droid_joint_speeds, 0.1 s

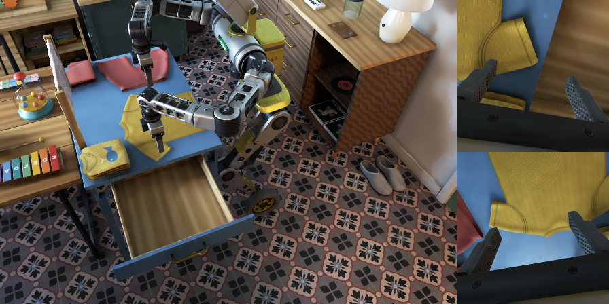R joints 103 19 -84 91 -77 100 -106, 428 -34 988, 0 0 -100, 0 100 0, 91. L joints 98 48 -98 97 95 -87 51, 466 224 884, 0 0 -100, -4 100 0, 92. Torso joints 323. Base. Camera 569 1227 1949, -24 -61 -76, -93 36 0

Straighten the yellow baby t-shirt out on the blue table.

[-0.07, -0.24, -0.02, 0.35, -0.02, -0.15, 0.54, 0.20, -0.09, -0.03, -0.02, -0.04, -0.06, 0.07, -0.01, 0.19, -0.001, 0.000, 0.000, 0.00]
